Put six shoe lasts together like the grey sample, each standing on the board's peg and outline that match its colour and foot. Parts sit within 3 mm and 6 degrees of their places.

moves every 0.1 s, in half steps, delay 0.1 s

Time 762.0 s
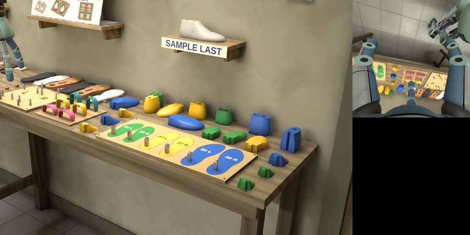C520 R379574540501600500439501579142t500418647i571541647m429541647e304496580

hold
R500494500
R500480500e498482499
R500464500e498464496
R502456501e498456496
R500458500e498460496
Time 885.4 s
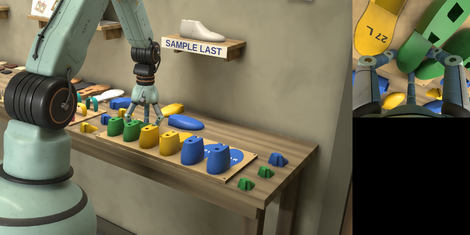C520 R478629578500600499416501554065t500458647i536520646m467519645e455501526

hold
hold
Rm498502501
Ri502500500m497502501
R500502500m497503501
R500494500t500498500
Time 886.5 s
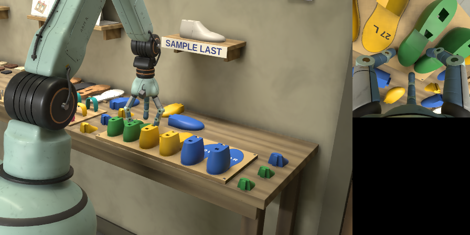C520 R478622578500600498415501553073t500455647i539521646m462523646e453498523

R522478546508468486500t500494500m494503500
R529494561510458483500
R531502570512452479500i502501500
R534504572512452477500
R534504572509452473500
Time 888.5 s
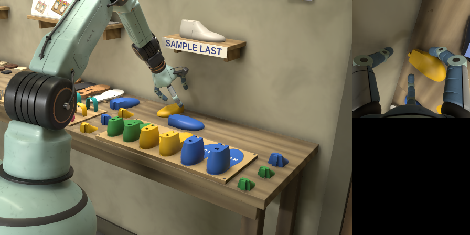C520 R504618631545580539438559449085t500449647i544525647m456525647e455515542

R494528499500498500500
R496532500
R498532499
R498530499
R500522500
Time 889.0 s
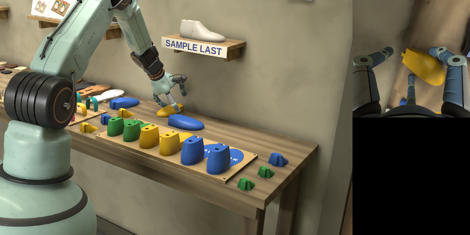C520 R503626631545581539438559448085t500449647i544525647m456525647e456519544

R500516500
hold
R502508501i501503500
Rt500512500i489496500m511496500
Rm511495500
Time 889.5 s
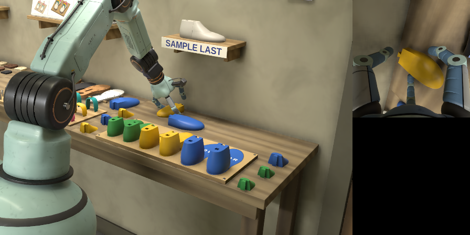C520 R503628631545581539438559448084t500449647i544523646m456523646e456520545

Rt500512499i489496500m511495500
Rt500502500i496500500m504499500
Rt500504499i491498499m508497499
Rt500507498i486495497m514494497
Rt500508498i485494497
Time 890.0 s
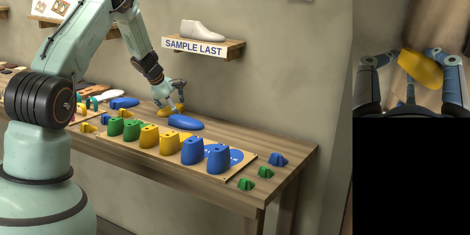C520 R503629631545581539438559448064t500462646i536518646m463519646e456520545

Rm514495497
hold
Rt500499500i488498497m513497497
Rt500494502i496502500m505501500
Ri496503500m506502500
Ri494503500m507502500
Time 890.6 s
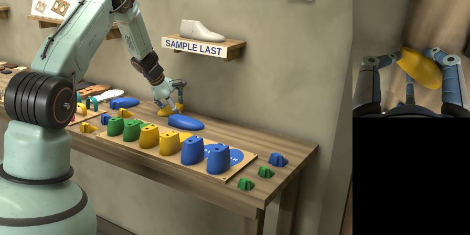C520 R503629631545580539438559448058t500468645i535516646m464516646e456521546

Ri493503500m509502500
Ri492502499m510502499
R500498500i491502499m511501499
R500490500i490502499m511501499
R498476499i489501499m512500498
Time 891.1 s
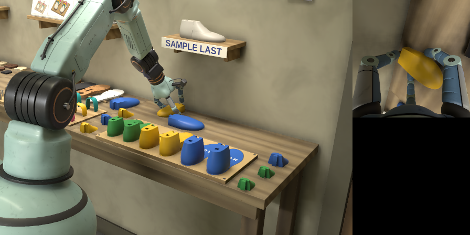C520 R503629631545581539438559448062t500464646i536519647m464519647e456520545

R498462499500502500500i488499499m513499498
R497460498498508503500i487498498m514498497
R490468497498518508500i486497498m514497497
R481480496496528511500i485496497m515496497
R476492493495538513500m515496496
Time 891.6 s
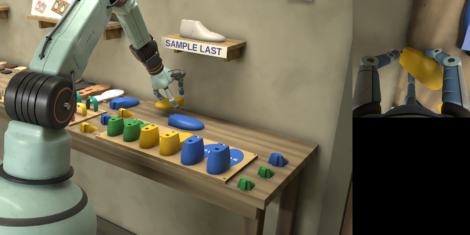C520 R502620630545583534431556454063t500464646i536521648m465521648e454516543

R475500492496546514500i484495496m516496496
R472502492496548511500i483494496m517495496
R475502492495548509500i482494495
R475502492495548509500i481495495m518495495
R475502492494548506500i480495495
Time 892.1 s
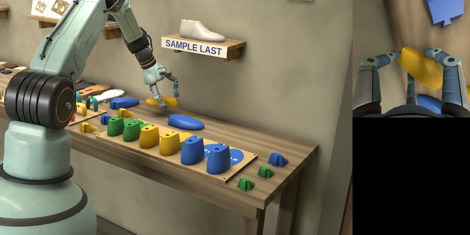C520 R495620627545589511412546486062t500464646i536519647m465519647e451520547

R475502492495548501500i480495495m520496495
R473502491496548500500i479495495
R475504492495548497500m521496494
R475504492494548494500i478495494
R475504492495548492500i477495494m522496494
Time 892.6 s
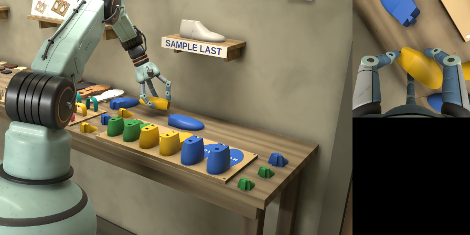C520 R487621624544589486415546525061t500464646i535518647m465518647e447530554

R475504492495546490500m523496494
R475504492494546487500i476495493
R476506493494542487500i475495493m524496494
R483512494495532490500i474495492
R489514496497522493500m525496493
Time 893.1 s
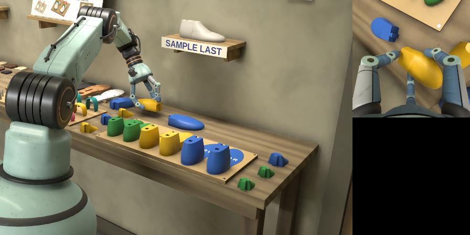C520 R481622622542583463437556555061t500464646i535518647m465518647e444545562

R495514497499512495500i473495492m526496493
R498510499i473495492m527496492
Ri472495492
Rm528496492
Ri471495491
Ri470495491m529496491
R500502500m530496491
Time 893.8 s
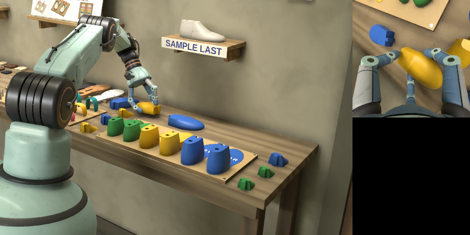C520 R480625621542581459444558558061t500464646i535518647m465518647e443551564

R501508498502500501500i469495491
R499514497i469495490m531496490
R499516497502500501500i468495490m532496490
R501516498
R502510501i467495489m533495489
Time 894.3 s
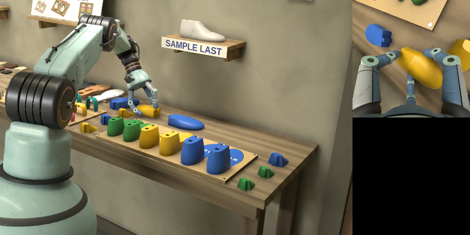C520 R480628620541582460443557559060t500464646i535518647m465519647e443551564

R500504500
Ri466495489m534495489
R500500500m535495488
Ri465495488
Rm536495488
Rt500487500i475502493m525502492
Ri476503493m524503492
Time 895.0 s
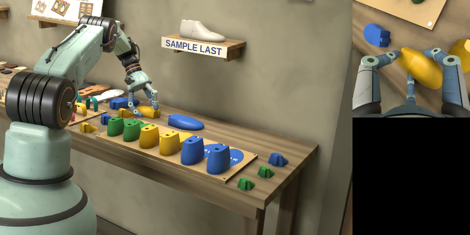C520 R480629620541582460443557559060t500464646i535518647m465519647e444552564

Ri478504494m523504493
Ri479504494m522503494
Ri480504495m520502495
Ri482504495m519502495
Ri483504496m517502495
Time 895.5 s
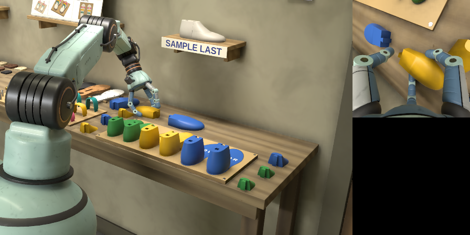C520 R480629620541582460443557559072t500451646i535522646m465523646e444551564

Ri484504496m516502496
Ri486504497m515502497
Ri487504498m514502498
Ri488504499m513502498
Ri490504499m511502499
Ri491504499m510502499
Ri492504500m509502499
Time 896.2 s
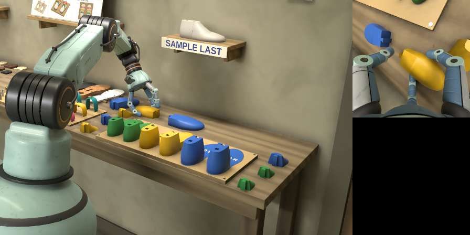C520 R480629620541582460443557559074t500451646i535524646m464525646e444551564

Ri494504500m508502500
Ri495504500m506502500
Ri496505500m505502500
Ri498505501m504502500
Ri499505501m503502500
Ri500505501m501502500
Ri502505501m500501500
Ri503505501m499501501
Ri504505501m499501501
Ri506505501m498501501
Ri507505500m497502500
Ri508506500m496502500
Ri509506500m496502500
Ri509506501m495502500
R500502500i509506501
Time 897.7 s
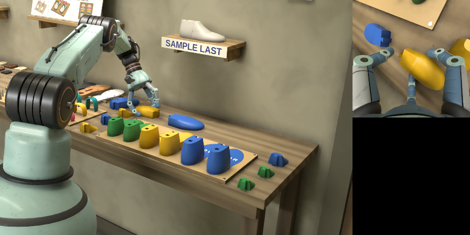C520 R480628621541582460443557559078t500451646i538524646m461524646e444551564

R500494500i509506501m496502500
R498478499500498500500m498500500
R498462499502498501500i505503500m500499500
R499460502502494508500t500495500i502499499m497501500
R498470503504486516500i499498499
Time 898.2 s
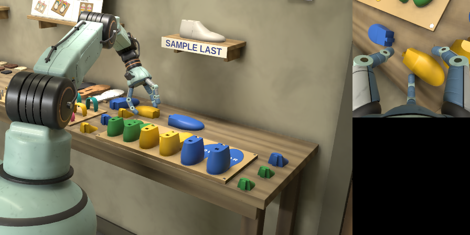C520 R480624621541583461442556559087t500451646i548530647m457525646e443548563

R498484508507480523500
R497496510510474529500t500499500i499499500
R496502511511470532500
R494502510514470532500
R494502510516470531500
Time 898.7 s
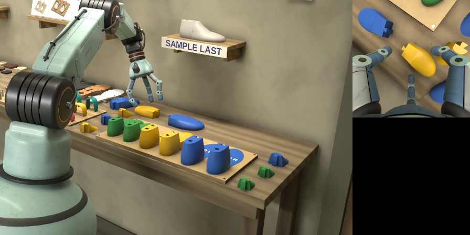C520 R478620623528593474420537548091t500446646i547528646m454527646e447537558

R496502511518468529500
R496504511517468526500
R497504510518468525500
R496502507515474521500
R497500505512482514500
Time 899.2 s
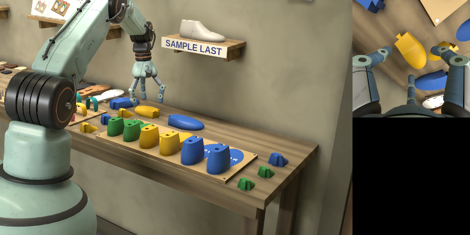C520 R476621627507600495403508524091t500446646i547527646m454527646e452528552

R498502503508490507500
hold
hold
R499510502499500502500
R498520503
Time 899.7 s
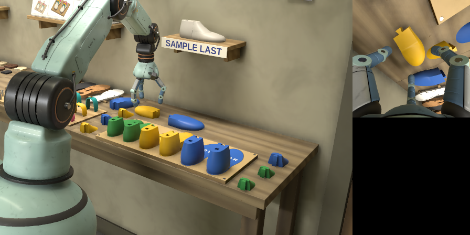C520 R476622628501600501401501515091t500446646i547527646m454527646e454526550

R499530506
R497534505502500501500
R498532503
R500528500
R500522500
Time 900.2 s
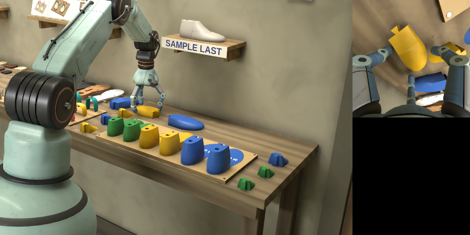C520 R475629629499600501401499515091t500446646i547527646m454527646e454530552

R500516500
R500508500
hold
Ri499499501m499500500
Rt500512500i489493500m510494500
hold
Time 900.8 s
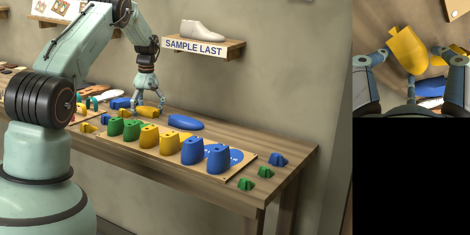C520 R475632629499600501401499515089t500448647i547527646m455526646e455532553

Rt500512500i489494500m510494500
R498508499t500505500i491495500m504497500
Rt500501500i498499500m502499500
Rt500504499i493496499m506497499
Rt500508499i489494499m511495498
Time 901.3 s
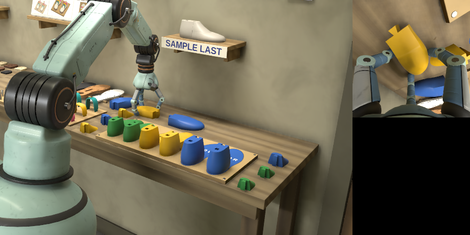C520 R475632629500600501401499515074t500456647i540523646m461522647e455531553

hold
Rt500507499
R500508500m510498499
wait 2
R500500500
R500488500
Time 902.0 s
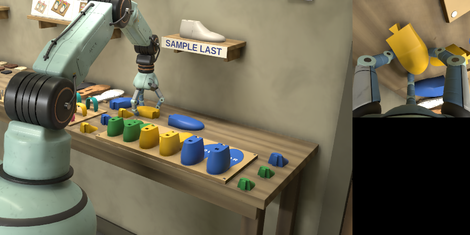C520 R475632629499600501401499515070t500459646i540523646m463520646e455532553

R500470496501502498500
R500454488501506498500t500504499i487494498m510499498
R497454466501520498500
R498462441499536497500
R504468416500550496500i488495498m510499498
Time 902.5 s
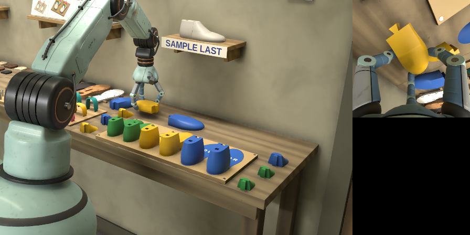C520 R475623623501600502403500526070t500459646i541523647m464521646e453520546

R513474401500558496500
R527478397500560500500
R541478401501562503500
R550476404500560504500m510499498
R554476406498560503500
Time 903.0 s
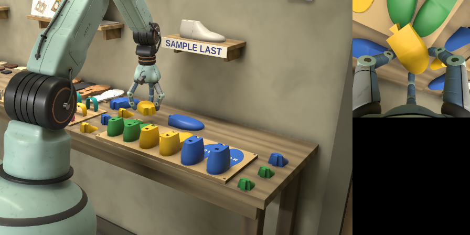C520 R480617600503600503428500569070t500459646i541523647m464521646e454505532

R553476411498562503500
R550478416498562503500
R546482423498562503500
R541484427499562502500t500503500
R533492441499554502500
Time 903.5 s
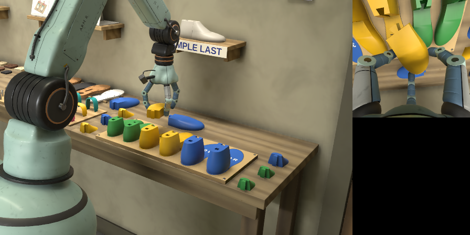C520 R494612575500600502478498598070t500459646i541523647m464521646e456496517

R524500456499542502500
R514506476499524502500i487496498
R506510490497510501500
R502508497
Rm509499499
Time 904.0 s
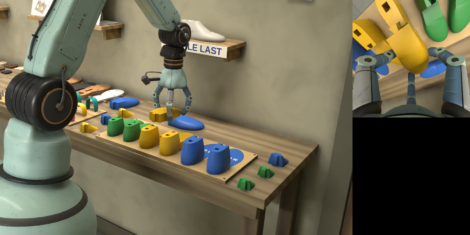C520 R500612565499600502512499599070t500459646i541523647m464521646e458494513

R500498500500500500500
hold
hold
R505498499502502501500m510499498
R509498496502504501500
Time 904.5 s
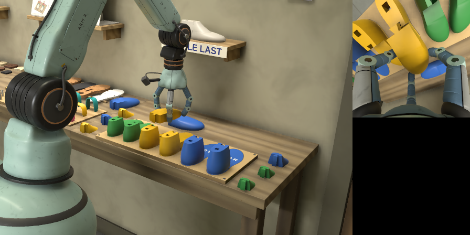C520 R500612565499600501512499599070t500459646i541523647m464521647e458494513

R502504497
R493508500501500503500
R493508500i487495498
R497506501
R500504500
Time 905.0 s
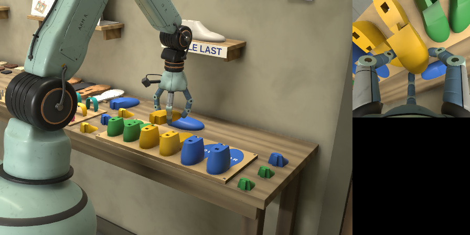C520 R500614565498600502514498599070t500459646i541523647m464521646e459495513

R500506500
R500508500
R500506500i487496498
hold
R500502500
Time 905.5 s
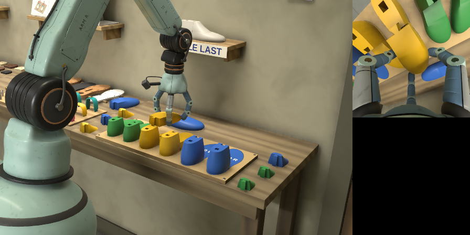C520 R500615565498600502514498599070t500459646i541523647m464521646e459495514

hold
hold
R500496500
R500492500
R496490500
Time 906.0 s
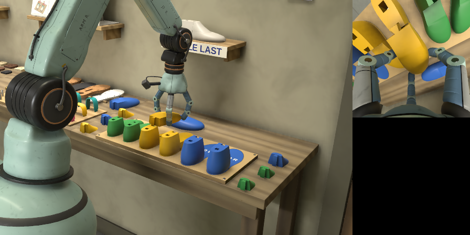C520 R500615565498600502514498599070t500459646i541524647m464521646e459495514

R492488502500498500500
R497486501500500500500
R507486500
Rt500502500
R503498499
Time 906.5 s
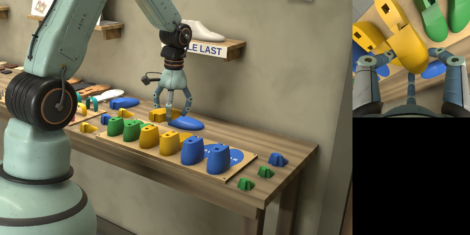C520 R500612565498600502514498599070t500459647i541524647m464521646e458494512

hold
Ri486495497
hold
R504500498499500497500i487496498
R507502497
R501506498
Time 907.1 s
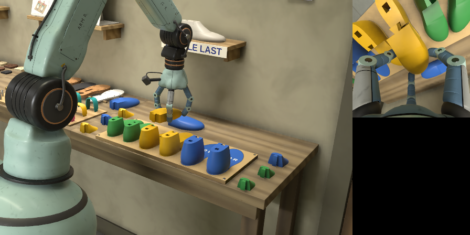C520 R500612564499600502513498599070t500459647i540524646m464521646e458494512

R495510501499498502500
R493508500
R497504501
R500504500
R500506500
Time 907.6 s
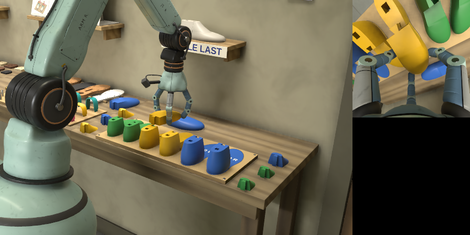C520 R500614564498600502513499599070t500459647i540524646m464521646e459495513

R500506500
R500506500
R500504500
hold
hold
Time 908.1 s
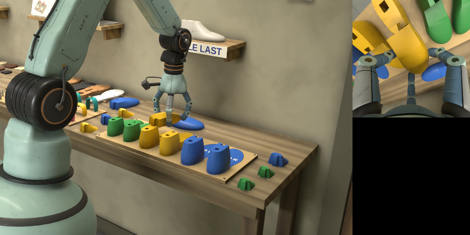C520 R500616564498600502513499599070t500459647i540524646m464521646e459495514

R500508500
R500516500
R500526500
R499532502500498500500
R499536502
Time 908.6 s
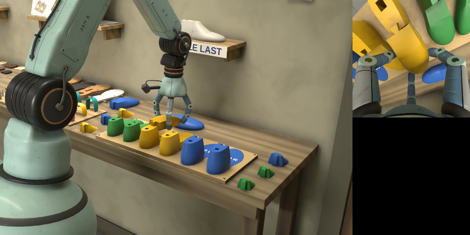C520 R500619564498600502513499599070t500459647i540524646m464521646e460497516

R498536499501498498500
R498532499
R498526499
R500516500
R502508501500502500500
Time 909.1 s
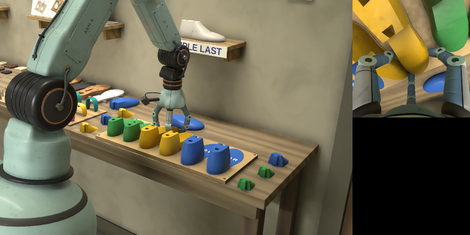C520 R499629564499600502511498599070t500459647i540524646m464521646e464501520

hold
R500502500m509499499
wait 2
Rt500501499i493498499m505499499
Rt500499500i500500501m501500500
Rt500498500i502501500m498501500
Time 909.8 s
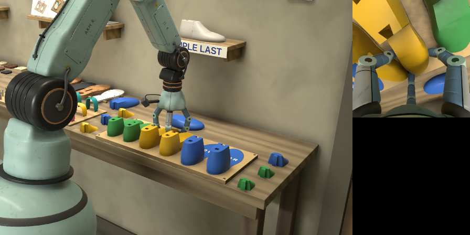C520 R500629565499600502512498599071t500459647i541524646m464521646e464501520

Rt500496500i503502500m496503500
Rt500491500i504503499m493504500
Rt500491500i504502500m493504500
Rt500492500i500499500m493504501
Ri497498500
